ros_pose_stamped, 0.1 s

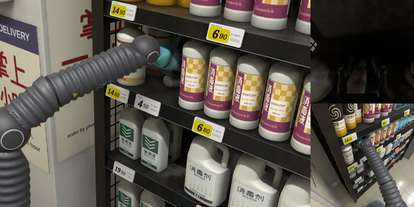R 632 -148 980, 91 -13 -40, -14 -99 0, 53. Camera -323 -729 1385, 72 55 -43, 62 -78 5
pose: {position: {x: 0.6318, y: -0.1477, z: 0.9800}, orientation: {x: 0.834, y: -0.057, z: 0.548, w: 0.039}}
gripper: {position: 0.0531}

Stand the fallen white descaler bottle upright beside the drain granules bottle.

pose: {position: {x: 0.6326, y: -0.1481, z: 0.9784}, orientation: {x: 0.836, y: -0.057, z: 0.544, w: 0.039}}
